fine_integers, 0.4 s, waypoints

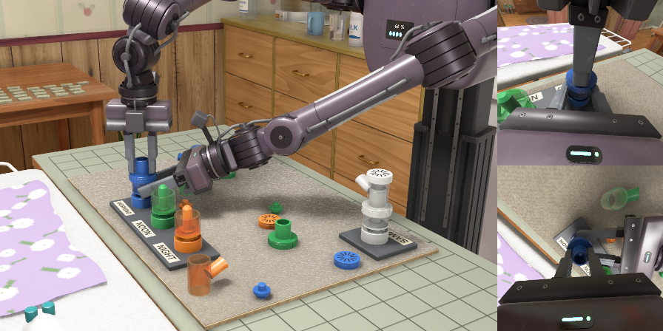R 646 -260 955, 0 0 -100, -63 77 0, 27. L 638 -254 914, 59 -71 -39, -77 -64 0, 41. Base. Camera 1348 630 1371, -70 -62 -35, -67 74 1
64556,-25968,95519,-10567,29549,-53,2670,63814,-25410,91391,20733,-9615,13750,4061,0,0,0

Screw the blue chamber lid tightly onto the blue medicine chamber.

64501,-26041,95378,3437,31231,47,1979,63878,-25373,91352,20911,-9403,13840,3482,-15,11,-3
